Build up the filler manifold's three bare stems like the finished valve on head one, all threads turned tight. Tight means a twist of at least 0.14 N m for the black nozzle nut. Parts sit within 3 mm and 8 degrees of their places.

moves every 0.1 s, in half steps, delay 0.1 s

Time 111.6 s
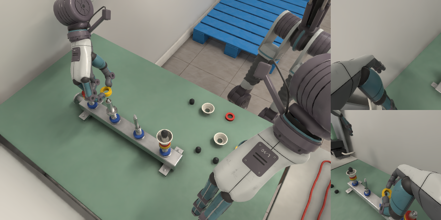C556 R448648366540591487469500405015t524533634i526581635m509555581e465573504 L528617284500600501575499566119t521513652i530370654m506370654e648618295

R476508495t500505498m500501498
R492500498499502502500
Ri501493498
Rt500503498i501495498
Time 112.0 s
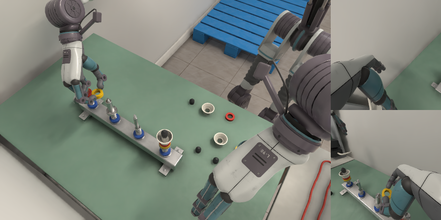C556 R444649365540591487468501405015t524533634i526581636m509556579e465573501 L528618284500600501575499566119t521513652i530370654m506370654e648617295

R502498499t500502498i501496498m500500501
R514500494
R528502489502500499500m500499502
R534504489504500499500i500496499
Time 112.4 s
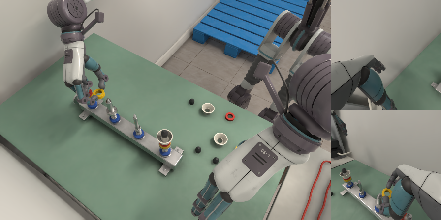C556 R446649364540591487468501405015t524533633i526581635m509556580e465573501 L528617284500600501575499566119t521513652i530370654m506370654e648617296

R532506491506500500500
R518512495504500499500
R505520497504500499500
R498524499502500499500
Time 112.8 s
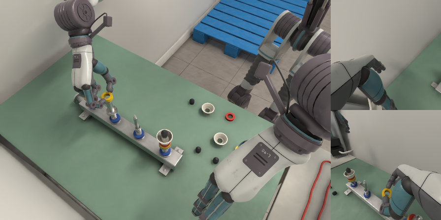C556 R451651363541591490468504405015t524533633i526582636m509555581e465572499 L528617284500600501575499566119t521513652i530370654m506370654e648617296

R498522499502500499500
R500526500e498506491
R502530499e498508491
R500542500e500518492
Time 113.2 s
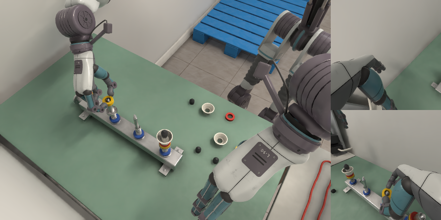C556 R451657363541591492468506406015t524533633i526582636m509555581e465574497 L528618284500600501575499566119t521513652i530370654m506370654e648617295

R498550499e501524490
R500546500e501522490
R500534500t500502499i501497499e502516494
R500516500t500501500i500499500e501508496
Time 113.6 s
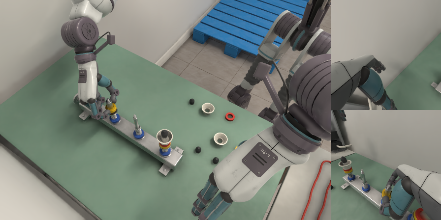C556 R451666363541591492468506406015t524533633i526581636m509555581e465578495 L528618284500600501575499566119t521513652i530370654m506370654e648618295

R502510501t500499500i500501500e501504498
hold
R500502500t500499500i500501500
Rt500498500i500502500
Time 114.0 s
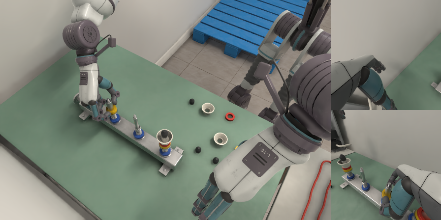C556 R451668362541591492468506406016t524532633i526582636m509555581e465579495 L528618284500600501575499566119t521513652i530370654m506370654e648617295

Rt500496500i499504500
Rt500493501i499507500m500499503
Rt500493500i499508500m500500507
Rt500496499i499505499m500500508
Rt500499499m500500507
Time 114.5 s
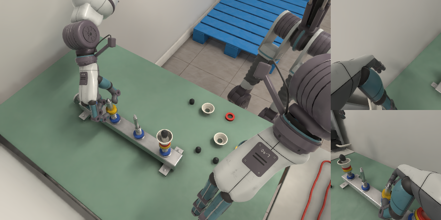C556 R451668362541591492468506406026t524525634i525589636m509554584e465579495 L528617284500600501575499566119t521513652i530370654m506370654e648617295

R498490501m500500505
R495472503
R496452505
R502436509m500500501
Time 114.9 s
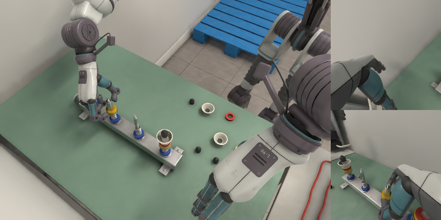C556 R451666363541591492468506406028t524524633i525591635m509554592e465578496 L528618284500600501575499566119t521513652i530370654m506370654e648617295

R514436510500502500500e501462525
R532450511500504500500e500462527
R550470513e502470530
R569492514500504500500e504480530
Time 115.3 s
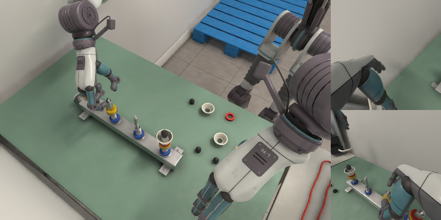C556 R454653365541591491466506406028t524524633i525592635m509554593e465571501 L528617284500600501575499566119t521513652i530370654m506370654e648617295

R580502511498506499500e505482526
R590516512498506499500e505486520
R598532514498506499500e502492513
R600538513498506499500
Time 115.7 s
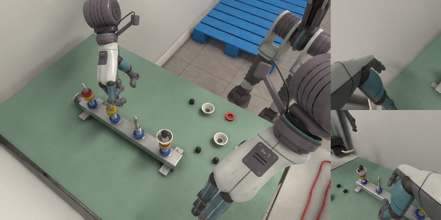C556 R471653368540591489462505408028t524524633i525592635m509554593e466567506 L528617284500600501575499566119t521513652i530370654m506370654e648617295

R599542510498508499500
R597542510498508499500
R599544510498508501500
R599544510498508501500
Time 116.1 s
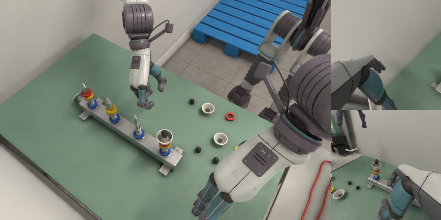C556 R492662370539591485457504410028t524524633i525592635m509554593e466570508 L528617284500600501575499566119t521513652i530370654m506370654e648618295

R597544510498508499500
R597544510498508499500
R597546510498508501500e513572491
R599546512498508501500e514572487
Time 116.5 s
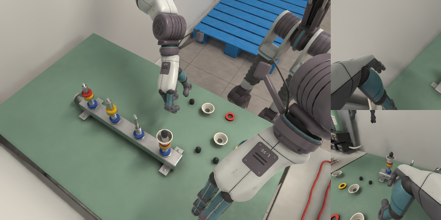C556 R514671372538591482452503412028t524524633i525592635m509554593e468586509 L528617284500600501575499566119t521513652i530370654m506370654e648618295

R599544510498508501500
R599546510498506499500
R595542509498506501500
R593542511499506502500e524574474
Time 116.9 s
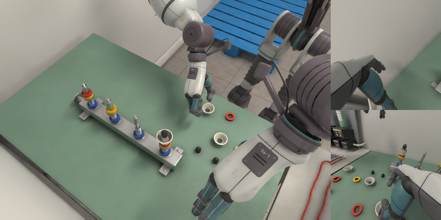C556 R535681375536591479447501415028t524524633i525592635m509554593e472602505 L528618284500600501575499566119t521513652i530370654m506370654e648618295

R579536508500504500500e521560473
R557526506e516542482
R532518505
hold
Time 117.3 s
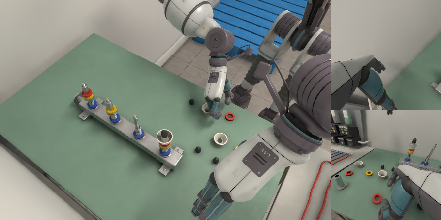C556 R551688377535591477444501417028t524524633i525592635m509554593e476616501 L528618284500600501575499566119t521513652i530370654m506370654e648618295

R502500501500500500500
hold
hold
R505504497
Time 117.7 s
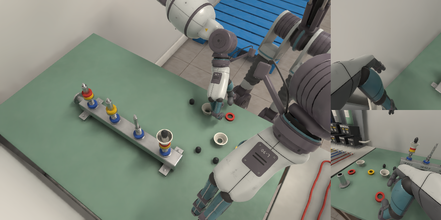C556 R553689377535591477445500417028t524524633i525592635m509554593e477617500 L528617284500600501575499566119t521513652i530370654m506370654e648617295

R513508491
R520518487t500503500i500496500
R522530483t500504500i500495500
R518534489t500505500e512526481
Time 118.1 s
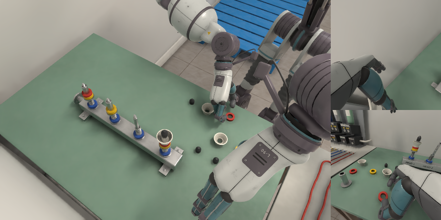C556 R555691375535591477445500417027t524525633i525591635m509554593e478620498 L528617284500600501575499566119t521513652i530370654m506370654e648617295

R510530495t500504500i501495500e509516490
R502520499t500503500i501495500e505508497
Rt500502500i501495500
Rt500503500i500495500
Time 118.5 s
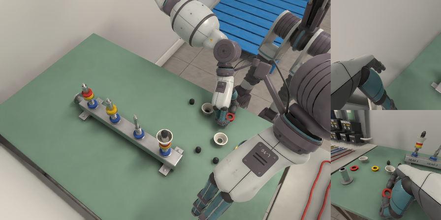C556 R558697373535591477445500417019t524530633i526584635m509554593e480624495 L528617284500600501575499566119t521513652i530370654m506370654e648617295

R498500499t500499500i500499500
Rt500501499i500498499m500500498
Rt501504498i501496498m500499496
hold
Rt500506499i501494498m500500496
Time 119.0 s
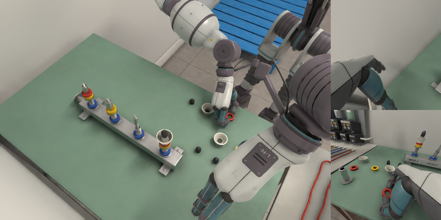C556 R558697374535591477445500417016t525532633i526582635m509554590e480624495 L528617284500600501575499566119t521513652i530370654m506370654e648617295

Ri501493498m500500496
R496492501m500500496
R488476499m500500496
R466458496t500506497i501492497m500500496
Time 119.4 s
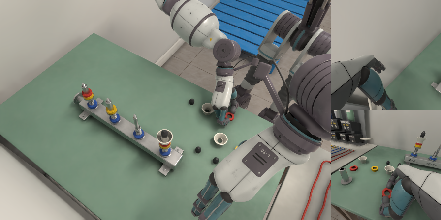C556 R557696374535591477444500417015t525532634i526582635m509554585e480624495 L528618284500600501575499566119t521513652i530370654m506370654e648617295

R440446497500502500500m500500496e473444521
R420442497m500500497e471430529
R410444494500502500500t500503498i501494498m500501497e472426531
R406446495500504500500t500501499i501496499e476428533
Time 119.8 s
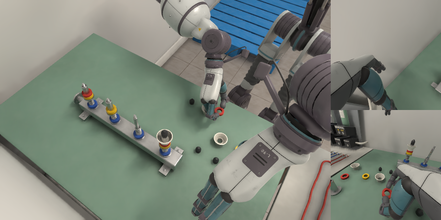C556 R543685373534591477443500418015t525533633i526582635m509554581e475613499 L528617284500600501575499566119t521513652i530370654m506370654e648617295

R404450495500504500500t499501499m500501500e482432534
R402452494500504500500m500501502e486434533
R402452494500504500500e487436530
R401456496500504500500e490442528
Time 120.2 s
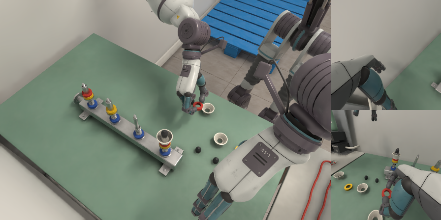C556 R522674371534591475441500419016t524532634i526582636m509555581e471598507 L528617284500600501575499566119t521513652i530370654m506370654e648617295

R401456496500504500500e492446527
R400454494500504500500e495446524
R401456496500504500500e497452518
R401458496500504500500e496452515
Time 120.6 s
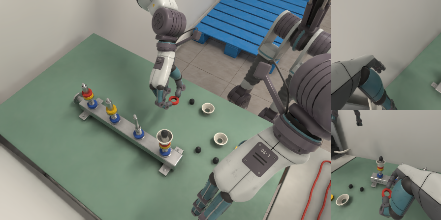C556 R501664370533591474439500421016t524532634i526581636m509556581e469586512 L528617284500600501575499566119t521513652i530370654m506370654e648617295

R401462496500504500500
R398460493500504500500t500502499i500496498
R397464495500504500500
R397468497499504502500e497466497
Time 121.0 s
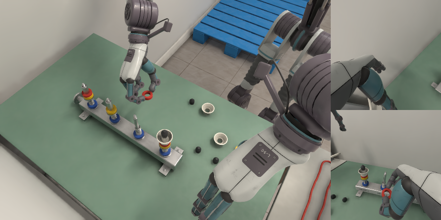C556 R479656369533591473437500423016t524532634i526581636m509556581e468577515 L528617284500600501575499566119t521513652i530370654m506370654e648617295

R395472496499504502500t500503498
R397476495500504500500i501495498m500500499
R400484494t500504498i501494498m500500498
R416492496t500505498
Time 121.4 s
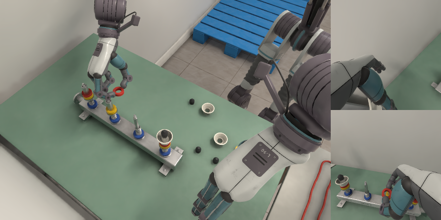C556 R457650368532591472435500424016t525532634i526582635m509556581e468571514 L528617284500600501575499566119t521513652i530370654m506370654e648617295

R438496497501502502500i501493497
R465498498t500506497i501492497m500500499
hold
Rt500503498i501494498
